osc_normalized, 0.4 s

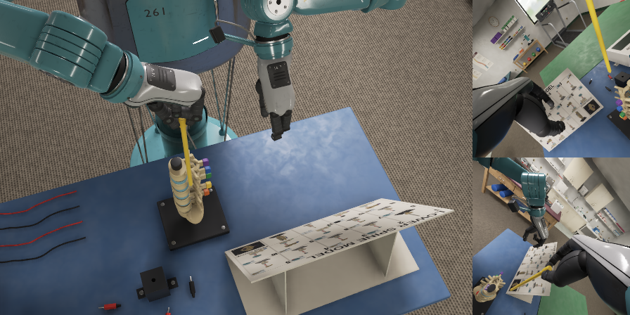R 512 -80 527, 1 4 -100, 18 98 4, 0, tips 15 37 124, 17 58 125, 7 45 62. L 474 87 385, 0 -2 -100, -100 1 0, 23, tips 15 -21 125, 15 -73 125, 6 -43 74. Base. Camera 921 -142 1151, -45 17 -87, 32 95 1

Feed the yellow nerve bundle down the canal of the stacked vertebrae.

[-0.311, 0.090, 0.038, 0.000, 0.000, 0.000, 1.00, 0.000, 0.000, 0.000, -0.003, 0.006, 0.004, 0.000, 0.000, 0.000, 0.000, 0.000, 0.000, 0.000, 0.000, 0.000, 0.53, 0.000, 0.000, 0.000, 0.000, 0.000, 0.000, 0.000, 0.000, 0.000, 0.000, 0.000, 0.000]
